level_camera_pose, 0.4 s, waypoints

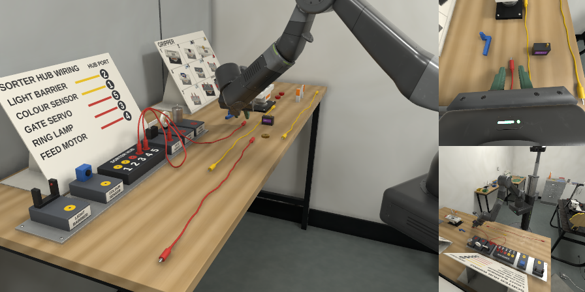R 79 416 1274, 22 71 67, 95 0 -31, 28. Base. Camera 465, 0 39 92, 100 0 0
R520604569522571567595500469028 B500500500

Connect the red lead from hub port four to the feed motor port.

R522612575
